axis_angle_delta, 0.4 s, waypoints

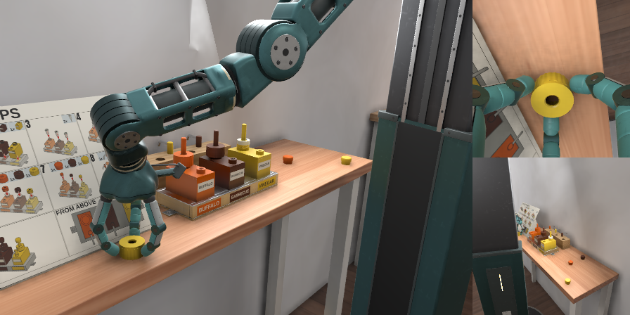R 524 -86 20, 0 0 -100, 43 90 0, 43, tips 0 -29 152, 27 15 152, -26 15 152. Base. Camera 705 587 397, -47 -83 -30, -88 48 4

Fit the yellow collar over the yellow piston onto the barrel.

position: 0.0 0.0 0.0; gripper: 2.4; thumb: 0.0 0.9 -0.3; index: -1.1 -0.7 -0.4; middle: 1.1 -0.6 -0.4
base: 0.0 0.0 0.0
